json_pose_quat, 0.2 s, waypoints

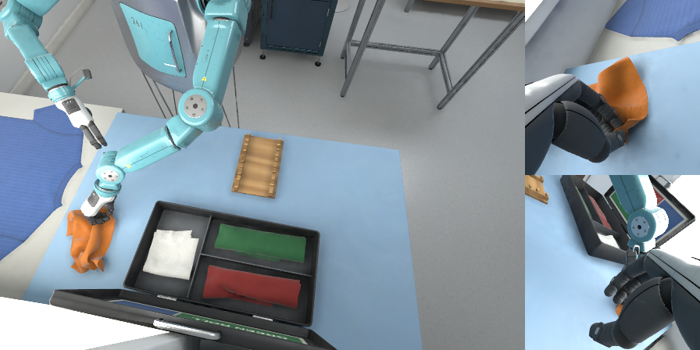R 441 -21 978, 10 18 -98, 46 86 21, 39, tips 15 20 124, 21 74 126, 4 74 126. L 611 99 863, 0 0 -100, -94 34 0, 0, tips 16 -43 121, 21 -57 123, 4 -58 123. Base. Camera 647 639 1683, -42 -19 -89, -47 88 3
{"right": {"position": [0.441, -0.021, 0.978], "rotation": [0.027, 0.241, 0.965, 0.100], "gripper": 0.039, "thumb": [0.015, 0.020, 0.124], "index": [0.021, 0.074, 0.126], "middle": [0.004, 0.074, 0.126]}, "left": {"position": [0.611, 0.099, 0.863], "rotation": [0.001, 0.575, -0.818, 0.000], "gripper": 0.000, "thumb": [0.016, -0.043, 0.121], "index": [0.021, -0.057, 0.123], "middle": [0.004, -0.058, 0.123]}, "base": [0.000, 0.000, 0.000]}

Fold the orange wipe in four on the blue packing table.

{"right": {"position": [0.442, -0.021, 0.978], "middle": [0.004, 0.074, 0.125]}, "left": {"position": [0.612, 0.099, 0.863], "rotation": [0.001, 0.575, -0.818, -0.001], "thumb": [0.017, -0.053, 0.117], "index": [0.020, -0.048, 0.121], "middle": [0.004, -0.054, 0.122]}}
